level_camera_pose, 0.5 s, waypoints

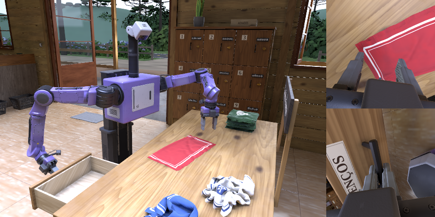R -536 725 1067, 74 56 -37, -50 83 25, 12. L 274 483 1238, 0 100 0, -97 0 -23, 60. Base. Camera 1414, 1 29 96, 100 -2 0
R366681517574556463450583525012 L569621560500600500403500477060 B500500500

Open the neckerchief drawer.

R359682520573557464449582526000 L568620560500600500403500477060
